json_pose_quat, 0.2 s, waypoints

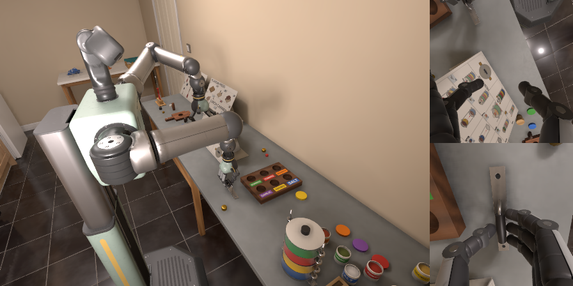R 479 81 827, -1 0 -100, -99 -10 1, 14, tips 0 -17 145, 23 14 147, 0 15 147, -23 14 147. L 412 299 1074, 0 0 -100, -93 37 0, 53, tips 0 36 145, 23 -101 131, 0 -35 146, -23 -103 129. Base. Camera 210 -784 1665, 20 81 -55, 96 -28 -7
{"right": {"position": [0.479, 0.081, 0.827], "rotation": [0.000, 0.742, -0.670, -0.004], "gripper": 0.014, "thumb": [0.000, -0.017, 0.145], "index": [0.023, 0.014, 0.147], "middle": [0.000, 0.015, 0.147], "ring": [-0.023, 0.014, 0.147]}, "left": {"position": [0.412, 0.299, 1.074], "rotation": [0.001, -0.560, 0.828, -0.002], "gripper": 0.053, "thumb": [0.000, 0.036, 0.145], "index": [0.023, -0.101, 0.131], "middle": [0.000, -0.035, 0.146], "ring": [-0.023, -0.103, 0.129]}, "base": [0.000, 0.000, 0.000]}

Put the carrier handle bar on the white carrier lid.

{"right": {"position": [0.480, 0.082, 0.827], "rotation": [0.001, 0.739, -0.674, -0.004], "gripper": 0.000, "thumb": [0.000, -0.011, 0.143], "index": [0.023, 0.012, 0.147], "middle": [0.000, 0.012, 0.147], "ring": [-0.023, 0.011, 0.146]}, "left": {"index": [0.023, -0.103, 0.129], "middle": [0.000, -0.035, 0.147], "ring": [-0.023, -0.102, 0.129]}}
